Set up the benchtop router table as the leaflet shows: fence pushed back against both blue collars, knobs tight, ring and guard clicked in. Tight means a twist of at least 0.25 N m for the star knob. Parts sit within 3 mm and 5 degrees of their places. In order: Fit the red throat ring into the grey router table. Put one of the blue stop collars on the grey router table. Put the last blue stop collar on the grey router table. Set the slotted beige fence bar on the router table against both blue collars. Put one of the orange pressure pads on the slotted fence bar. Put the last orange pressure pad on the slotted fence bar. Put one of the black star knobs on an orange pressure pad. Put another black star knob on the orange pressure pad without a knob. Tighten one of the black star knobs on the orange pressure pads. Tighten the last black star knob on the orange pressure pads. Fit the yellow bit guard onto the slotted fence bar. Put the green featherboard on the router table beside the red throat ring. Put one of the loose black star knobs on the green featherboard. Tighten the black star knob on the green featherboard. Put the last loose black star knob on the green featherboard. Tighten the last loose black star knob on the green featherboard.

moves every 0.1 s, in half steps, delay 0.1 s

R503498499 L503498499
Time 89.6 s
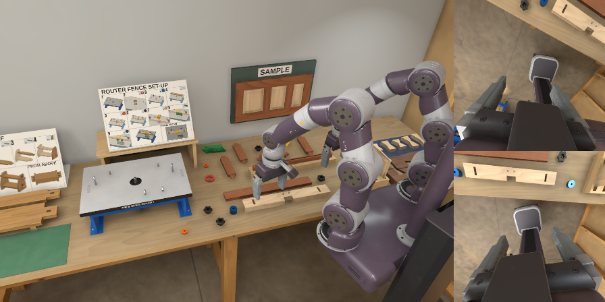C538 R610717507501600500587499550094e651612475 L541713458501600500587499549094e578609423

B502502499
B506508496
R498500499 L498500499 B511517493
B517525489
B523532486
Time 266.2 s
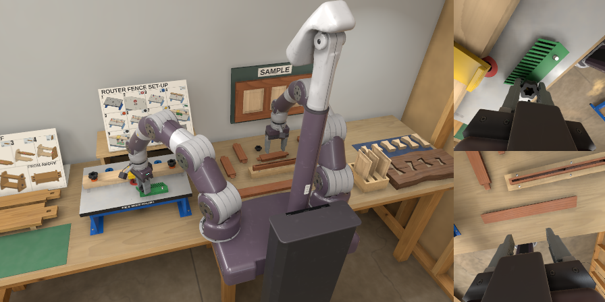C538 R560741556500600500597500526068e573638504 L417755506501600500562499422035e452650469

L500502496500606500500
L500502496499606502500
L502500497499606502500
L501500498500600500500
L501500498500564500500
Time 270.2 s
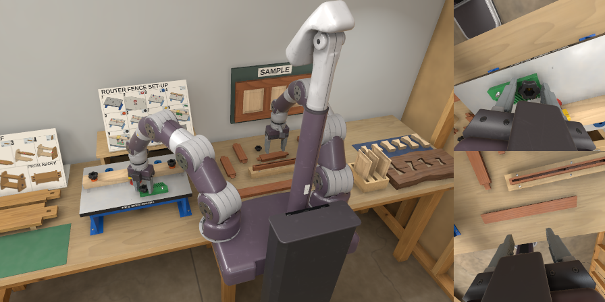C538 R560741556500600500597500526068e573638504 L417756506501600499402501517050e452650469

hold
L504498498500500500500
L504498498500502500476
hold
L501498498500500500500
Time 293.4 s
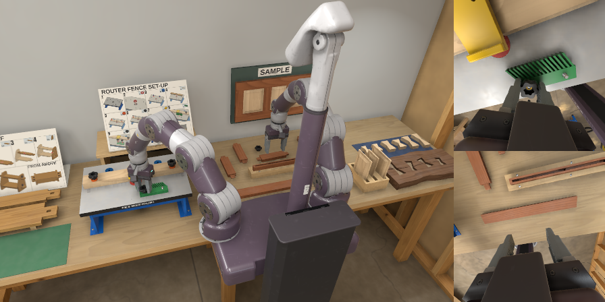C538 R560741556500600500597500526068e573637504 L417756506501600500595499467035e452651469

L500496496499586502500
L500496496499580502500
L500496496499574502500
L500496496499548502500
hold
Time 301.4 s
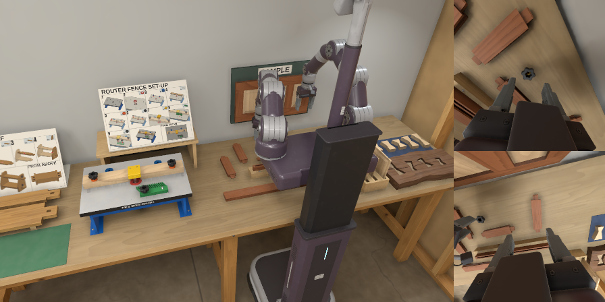C538 R613742655500600500597500525068e625637601 L551780640499600500551500586056e550669593

hold
hold
hold
hold
hold
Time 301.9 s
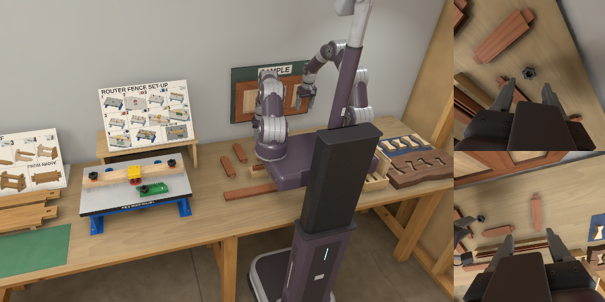C538 R613741654500600500597500525068e625638602 L551780639499600500551500586056e550669593

hold
hold
hold
L502508497500498500500
L503516495500496500500
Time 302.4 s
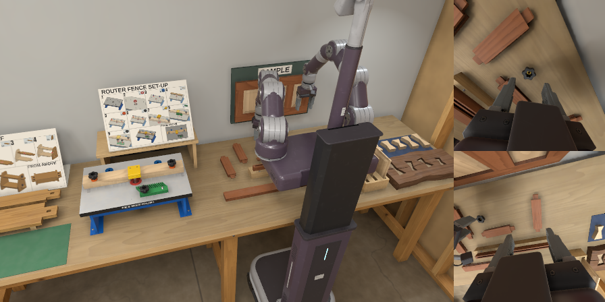C538 R613741654500600500597500525068e625637602 L551779639499600500551500586056e550669593

L503514492
L503510492499498497500
L502506494
hold
hold
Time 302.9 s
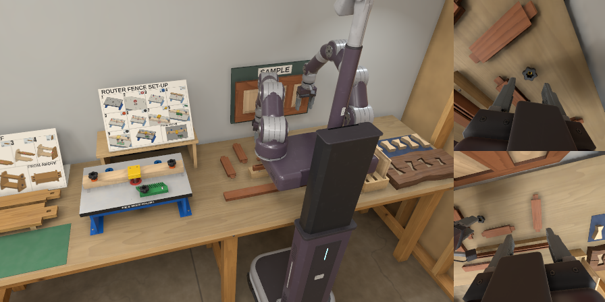C538 R613741654500600500597500525068e625637602 L552783638500600500549500587056e550672593

hold
hold
L498516499502502501500
L497534501
L500550500502502501500
L500556500
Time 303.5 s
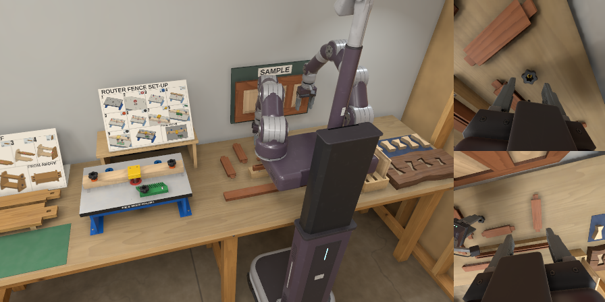C538 R613741654500600500597500525068e625637602 L551788638500600500550500587056e550675594

L498548499
L499536497
L499526497
L499518497
L499508497
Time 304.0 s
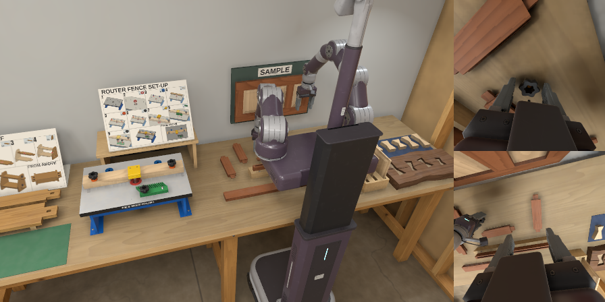C538 R613741654500600500597500525068e625637602 L551799638500600501550500586056e550686595

L501502498
hold
hold
L499498497500500500460
L499498497500500500460
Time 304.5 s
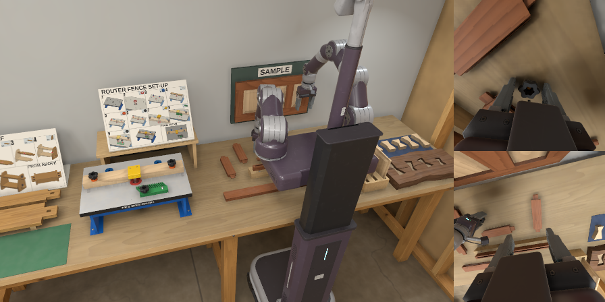C538 R613741654500600500597500525068e625637602 L551800638500600501550500586056e551687595

L498498499500500500460
L499498497500500500490
L499496497500500500490
L499482497500500500490
L499468497
L501450498
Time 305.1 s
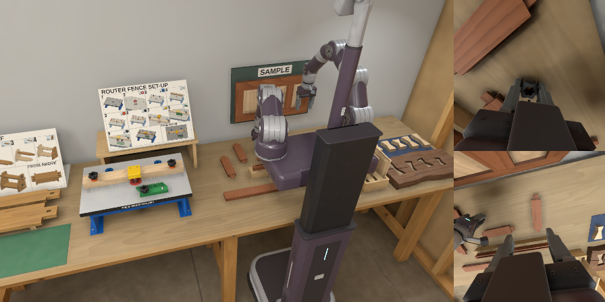C538 R613741654500600500597500525068e625637602 L551799638500600501550500586035e550686595

L501438498
L499434497
L499440497
L499452497
L499466497
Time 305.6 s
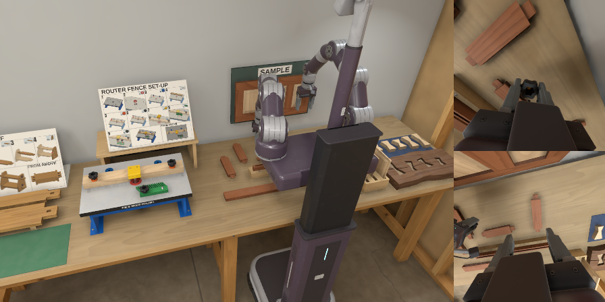C538 R613741654500600500597500525068e625637602 L551784638500600501550499586035e550672593

L499482497
hold
hold
L499474497500490500500
L499444497500478500500
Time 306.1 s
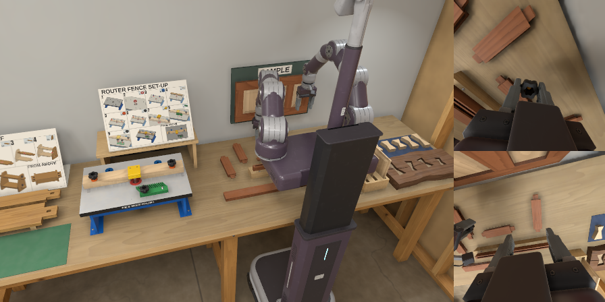C538 R613741654500600500597500525068e625637602 L551780638500600500550500586035e550669593

L497418491500464500500
L493402481500452500500
L486400470500444500500
L477406454498440499500
L467422436498438499500
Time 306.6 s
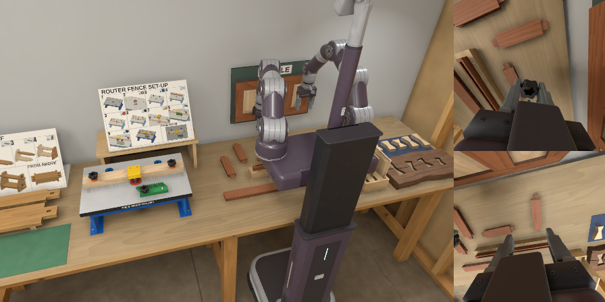C538 R613741654500600500597500525068e625637602 L550759635499600501517499599035e550651585

L460440422498438499500
L452462412498440499500
L449478405498446499500
L450490401498450499500
L450496401497452501500
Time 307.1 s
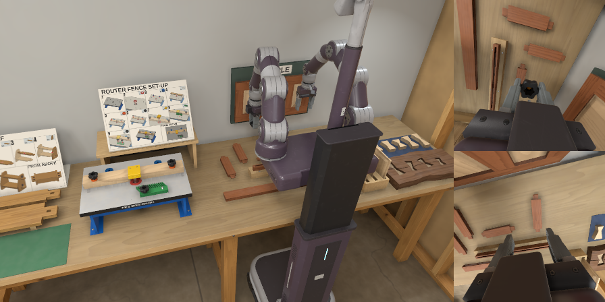C538 R613741654500600500597500525068e625637602 L539745614500600501462499593035e543634570

L449498403497452501500
L449498403499452502500
L447500401499454502500
L443500404500454500500
L439500406498452499500
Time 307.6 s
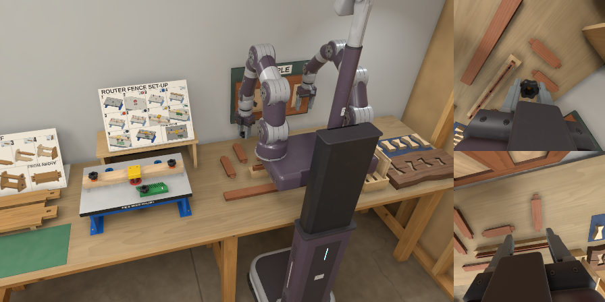C538 R613741654500600500597500525068e625638602 L525745589500600501426499568035e536626556

L438500408497452501500
L435498408496452502500
L432498411498452503500
L431500412499452502500
L428500413497452501500
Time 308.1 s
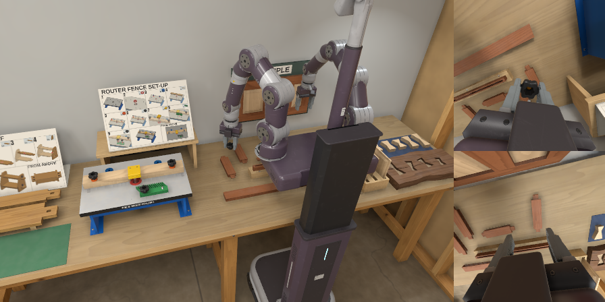C538 R612741654500600500597500525068e625638602 L507745565500600502404500529035e527624543

L424498415496452502500
L423498420496452502500
L422498421496452502500
L419498423496452502500
L416498427499454502500
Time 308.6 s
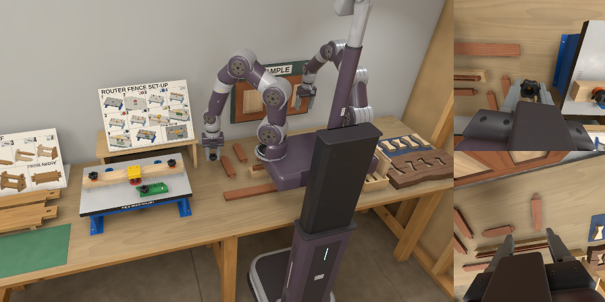C538 R612741654500600500597500525068e625638602 L487745545500600501401501485035e516625532

L415500429499454502500
L414500430497452501500
L413498432497452501500
L413498432498454503500
L413498432498454503500
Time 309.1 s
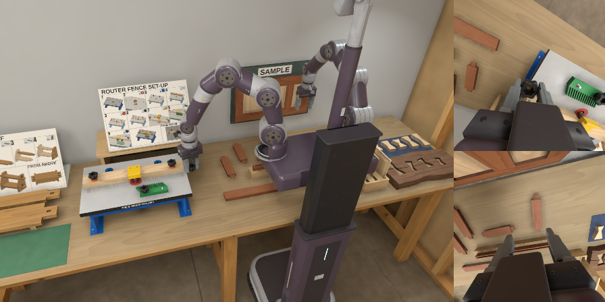C538 R612741654500600500597500525068e625638602 L464745527501600501417502444035e503630523

L416496434499454502500
L421498437499456502500
L435504446499460502500
L449512457499466502500
L469520475499474502500
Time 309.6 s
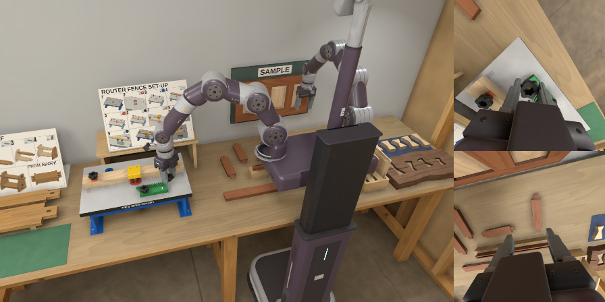C538 R612741654500600500597500525068e625638602 L442745511501600501446501416035e491639515

L488522490499482502500
L498514496499490502500
L502504497
hold
hold
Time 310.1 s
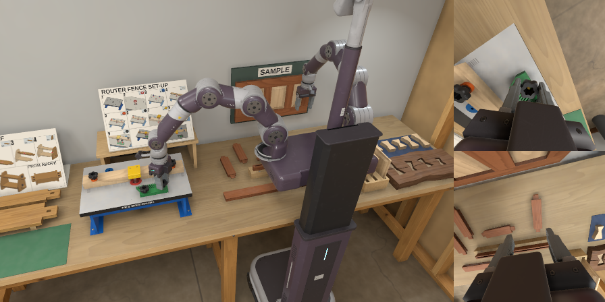C538 R612741654500600500597500525068e625638602 L437750508500600500459500409035e487644513

L503498499
hold
L504498500
hold
L504498500
hold
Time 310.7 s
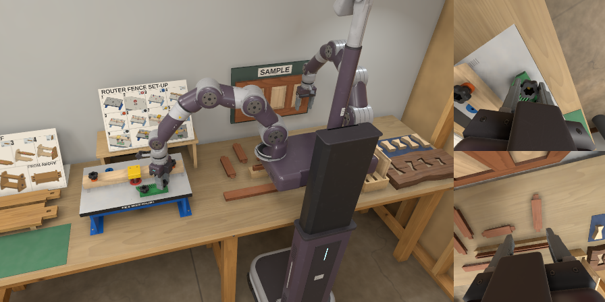C538 R612741654500600500597500525068e625638602 L437750508500600500459500409035e487644513

hold
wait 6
L498500506
L492504512498500499500
L491506513
L492506512498500499500
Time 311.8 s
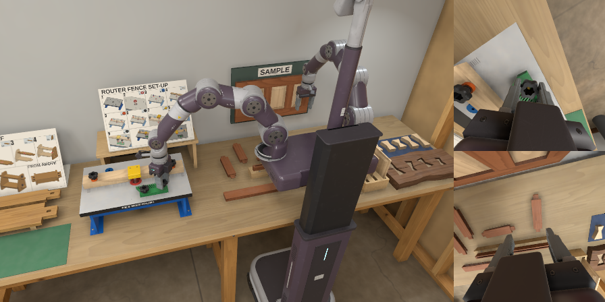C538 R612741654500600500597500525068e625638602 L437750510501600500459500409035e486645514

L496508507
L500508500
L503510499
L503510499
L501512498
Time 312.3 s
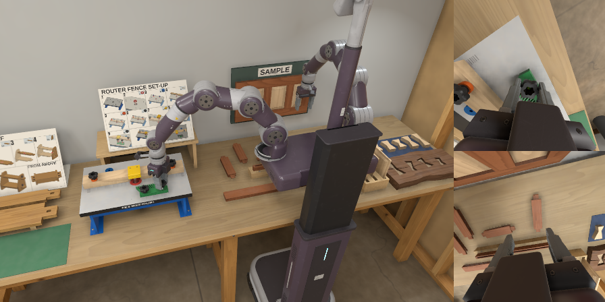C538 R612741654500600500597500525068e625638602 L435753511502600499459500409035e484648515

L501510498
L504506498
hold
hold
L504502498500544500500
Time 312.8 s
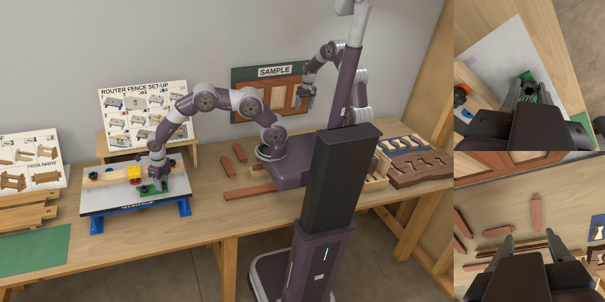C538 R612741654500600500597500525068e625638602 L435755512502600499459500409035e484649515

L504502498500588500500
L504502498501604498500
L504502498501606498500
L502502497501608498500
L502502497501608498500
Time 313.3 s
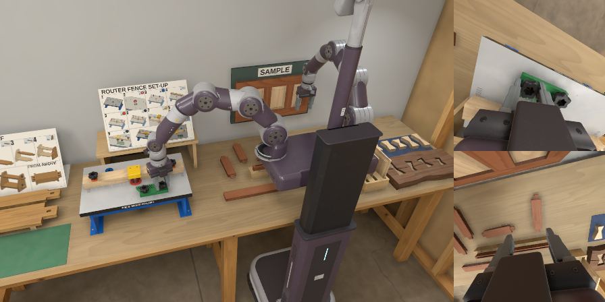C538 R612741654500600500597500525068e625638602 L435755512501600499409500458035e484649515

L502502497500606496500
L502502497500606496500
L502502497500608496500
L502502497499608494500
L502502497499606494500
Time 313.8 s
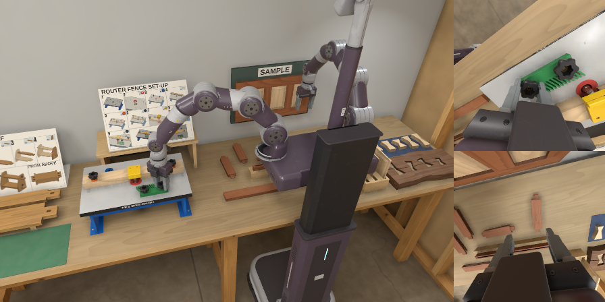C538 R613741654500600500597500525068e625638602 L435755512500600500415500553035e484649515

L502502497499606494500
L502502497498606496500
L502502497498606496500
L502502497496608495500
L502502497496608495500
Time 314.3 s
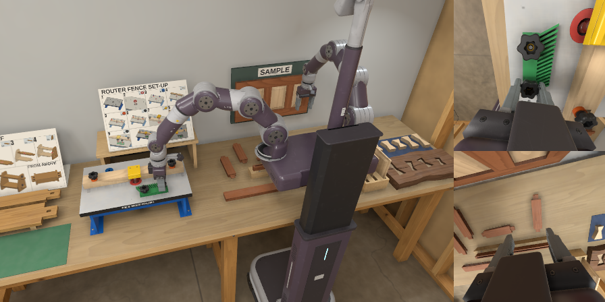C538 R612741654500600500597500525068e625638602 L435755512500600501498499600035e484649515

L501502498497606498500
L501502498497606498500
L501500498497608498500
L501500498497608498500
L501500498497606498500
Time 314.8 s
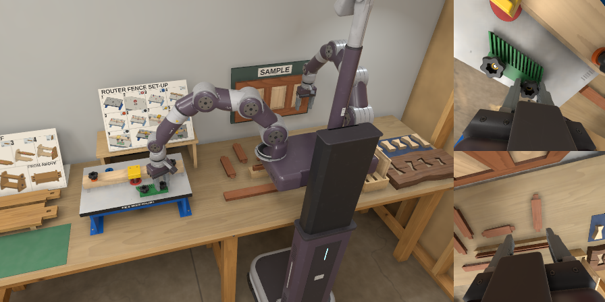C538 R612741654500600500597500525068e625638602 L435756512501600501583499555035e484649515

L501500498497606498500
L501500498497606498500
L501500498498606499500
L501500498498608499500
L503500499498608499500
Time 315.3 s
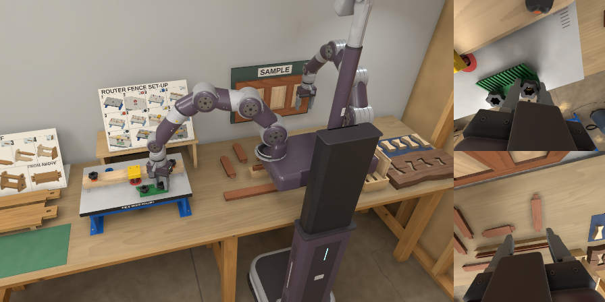C538 R612741654500600500597500525068e625638602 L435756511501600500592499461035e483649515

L503500499498606499500
L503500499498598499500
L504500498498562499500
L504500498498522499500
hold
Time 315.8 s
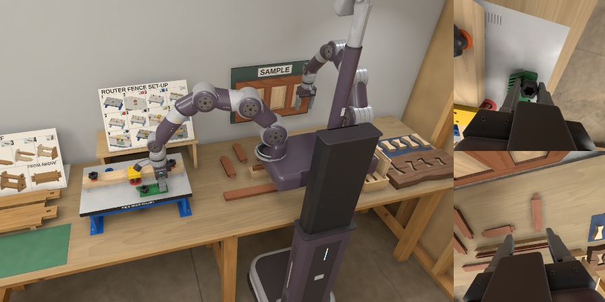C538 R612741654500600500597500525068e625638602 L435756512501600500530500405035e483649515

hold
L504500498498500499515
hold
hold
hold
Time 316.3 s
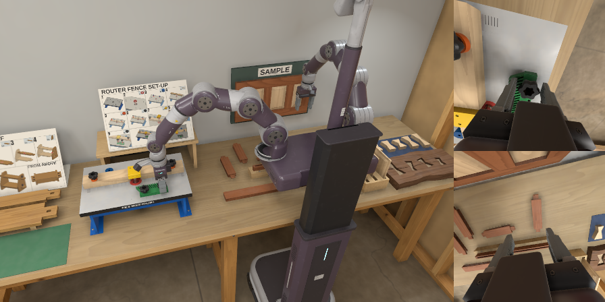C538 R612741654500600500597500525068e625638602 L435756511501600500528500404050e483649515

L501496498500492500500
L503498499499454502500
L503498499499414502500
L503498499499398502500
L501498498499394502500
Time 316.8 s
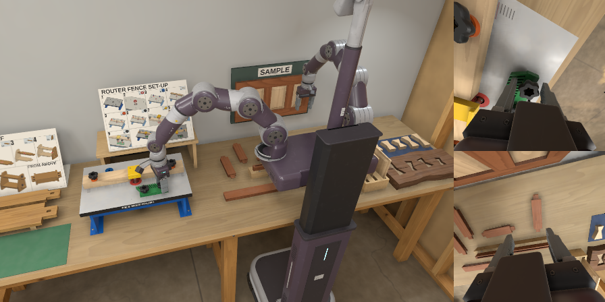C538 R612741654500600500597500525068e625638602 L435756512501600499558499418050e483649515

L501498498499394502500
L504496498500394500500
L504496498500392500500
L501498498499392502500
L503498499499394502500
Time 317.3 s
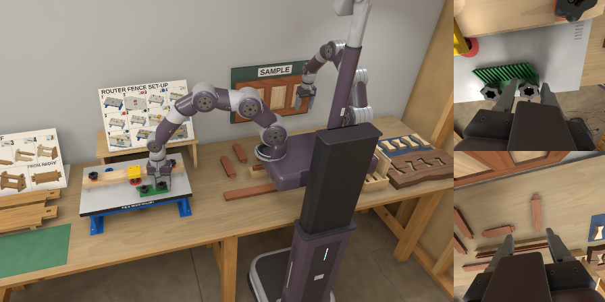C538 R612741654500600500597500525068e625638602 L435756511502600499600498505050e483649515

L503498499499394502500
L503498499499394502500
L503498499499394502500
L503498499501394503500
L501498498501394503500
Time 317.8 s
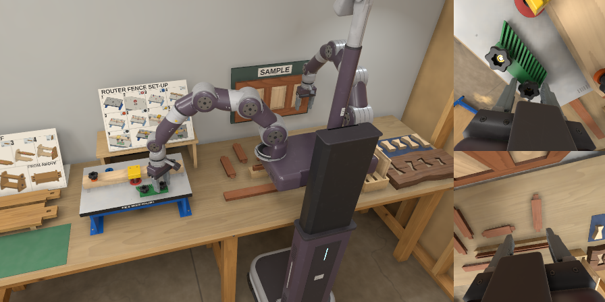C538 R612741654500600500597500525068e625638602 L435756512502600499549500587050e483649515

L502498497499394502500
L504498498500394500500
L503498499501394503500
L503496499499394502500
L503496499499394502500
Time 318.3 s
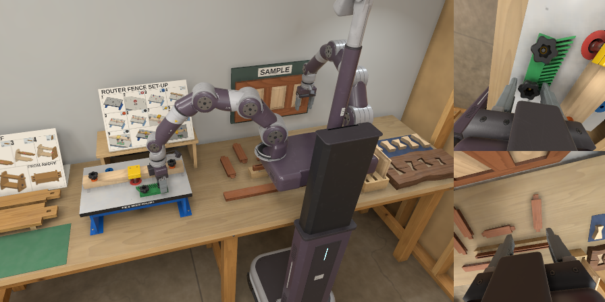C538 R612741654500600500597500525068e625638602 L435756511501600499453501588050e483649515

L501498498501394503500
L503498499501394503500
L504498498499392502500
L504498498499394502500
L501498498499394502500
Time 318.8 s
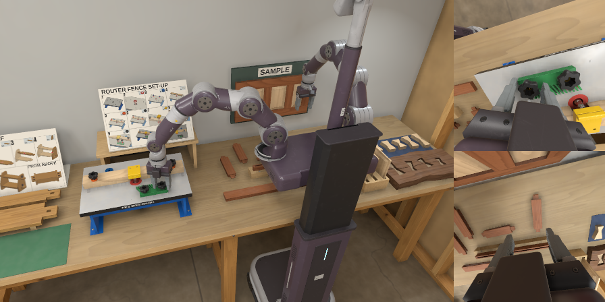C538 R612741654500600500597500525068e625638602 L435756511501600499400502507050e483649515

L501498498501394503500
L503498499501402503500
L503498499500438500500
L503498499500478500500
hold
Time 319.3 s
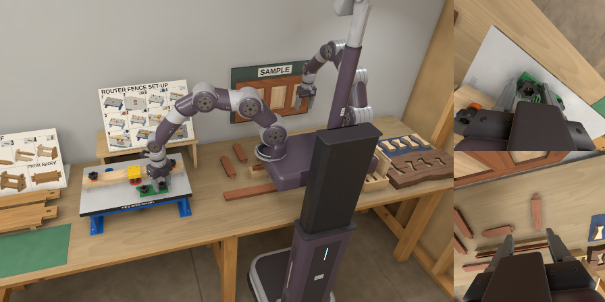C538 R612741654500600500597500525068e625638602 L435756511502600499430501428050e483649515

L504496498500500500476
hold
hold
hold
L501498498500508500500
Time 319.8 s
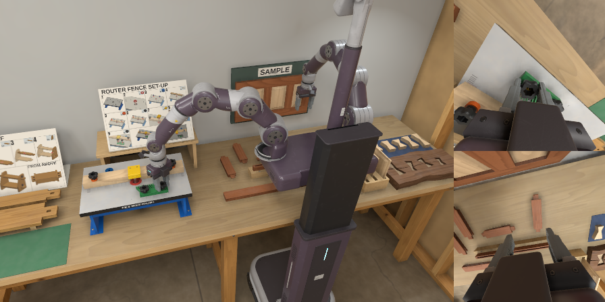C538 R612741654500600500597500525068e625638602 L435756512502600499431501427035e483649515

L501498498500546500500
L501498498500586500500
L501498498501602498500
L501498498501606498500
L501498498501608498500
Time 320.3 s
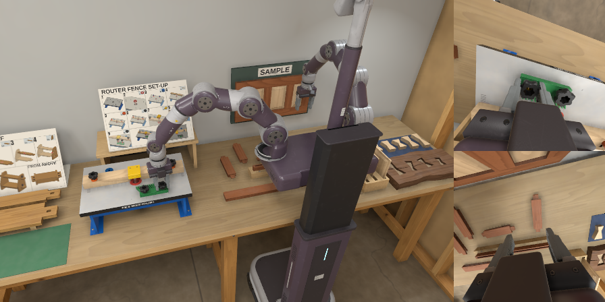C538 R612741654500600500597500525068e625638602 L435756512501600499404501472035e483649515

L501498498501606498500
L501498498500606496500
L502498497500606496500
L502496497500606496500
L502496497500606496500
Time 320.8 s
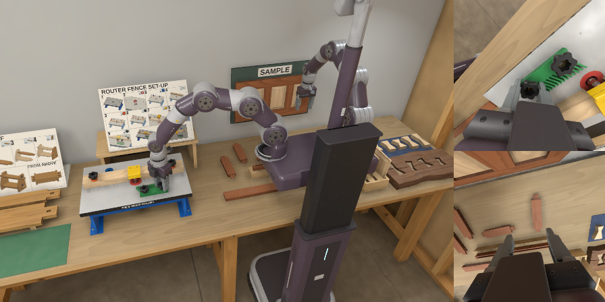C538 R612741654500600500597500525068e625638602 L435756512500600499425500566035e484649515

L504496498499606494500
L502496497498606496500
L502496497498608496500
L502496497498608496500
L502496497498606496500
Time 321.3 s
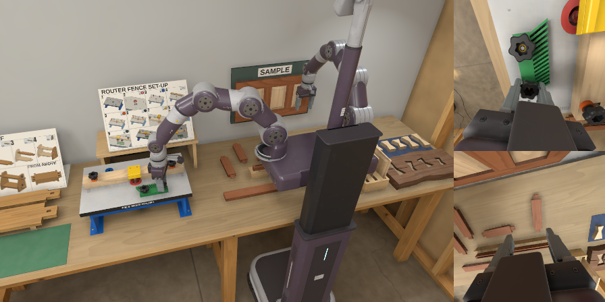C538 R612741654500600500597500525068e625638602 L435756512500600500516500599035e484649515

L502496497498606496500
L501496498497606498500
L501496498497608498500
L501496498498608499500
L502496497498606499500
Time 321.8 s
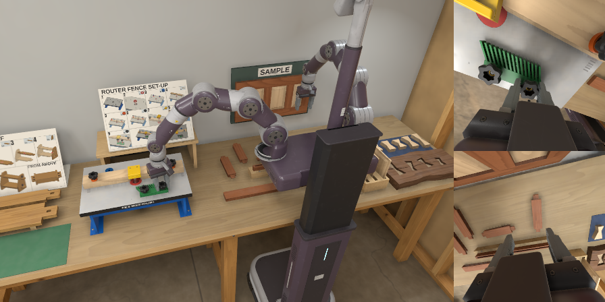C538 R612741654500600500597500525068e625638602 L435756512501600500592499539035e483649515

L502496497498606499500
L502496497498606499500
L501496498498606499500
L501496498498608499500
L501496498499608497500
